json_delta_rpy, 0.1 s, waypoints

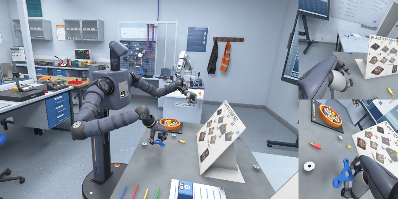R 507 -289 65, 11 -7 -99, 56 83 0, 22, tips 17 21 107, 17 72 107, 6 45 63, -10 43 56, -22 42 50. L 594 198 165, 17 -75 -64, -97 -22 0, 4, tips 15 -33 124, 15 -61 125, 7 -44 74, -10 -41 66, -22 -39 60. Base. Camera 771 -1105 562, -36 89 -28, 92 38 3

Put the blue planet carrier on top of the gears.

{"right": {"position": {"x": -6.8, "y": 94.6, "z": 10.0}, "rotation": {"roll": -0.2, "pitch": -0.1, "yaw": 11.9}, "grip": 0.07, "thumb": {"thumb_x": -0.3, "thumb_y": 5.6, "thumb_z": -1.7}, "index": {"index_x": 0.0, "index_y": -5.2, "index_z": -1.5}, "middle": {"middle_x": 0.0, "middle_y": 0.0, "middle_z": -0.1}, "ring": {"ring_x": -0.2, "ring_y": 0.3, "ring_z": -0.2}, "little": {"little_x": 0.4, "little_y": 0.0, "little_z": 0.0}}, "left": {"position": {"x": -0.9, "y": -0.3, "z": -0.6}, "rotation": {"roll": 0.2, "pitch": -0.1, "yaw": -0.2}, "grip": 0.04, "thumb": {"thumb_x": 0.1, "thumb_y": 0.0, "thumb_z": 0.0}, "index": {"index_x": 0.6, "index_y": 1.0, "index_z": 0.4}, "middle": {"middle_x": 0.0, "middle_y": -0.1, "middle_z": 0.0}, "ring": {"ring_x": -0.1, "ring_y": 0.0, "ring_z": -1.5}, "little": {"little_x": 0.2, "little_y": 0.0, "little_z": 0.0}}}
